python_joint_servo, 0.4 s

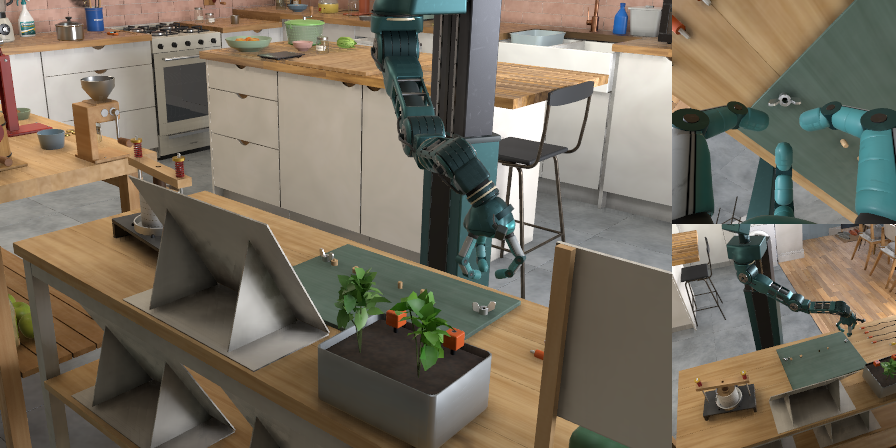R joints -79 58 44 33 -76 124, 147 623 90, 1 5 -100, 69 -72 -3, 34, tips 0 -25 137, 22 13 136, -22 12 137. Torso joints 636. Base. Camera 895 1854 713, -31 -89 -34, -94 33 0
arm.servo_j([-1.371, 1.010, 0.769, 0.575, -1.323, 2.156])
arm.gripper.move(0.034)
arm.move_thumb(0.000, -0.025, 0.137)
arm.move_index(0.022, 0.013, 0.136)
arm.move_middle(-0.022, 0.012, 0.137)
torso.move(0.636)
base.move(0.000, 0.000, 0.000)

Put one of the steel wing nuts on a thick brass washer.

arm.servo_j([-1.370, 1.013, 0.774, 0.575, -1.328, 2.161])
arm.move_thumb(0.000, -0.026, 0.137)
torso.move(0.623)
